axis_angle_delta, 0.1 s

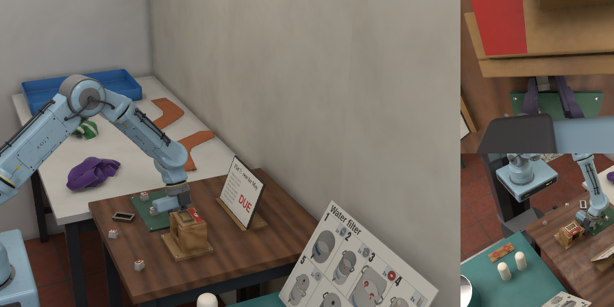R 622 41 19, 5 -33 -94, -99 -14 -1, 26. Base. Camera 96 -1497 991, 36 83 -42, 91 -41 -1

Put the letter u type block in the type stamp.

position: -0.1 0.0 0.0; gripper: 1.0
base: 0.0 0.0 0.0
